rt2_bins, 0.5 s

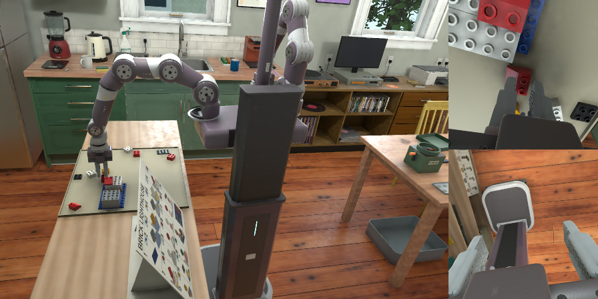R 303 -172 303, 0 0 -100, 0 -100 0, 94. L 115 614 45, 0 1 -100, -1 100 1, 19. Base. Camera -1125 496 866, 82 -28 -50, -28 -96 8

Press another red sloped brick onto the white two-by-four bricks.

0 128 128 128 128 128 128 0 128 128 124 128 128 128 202 128 128 128
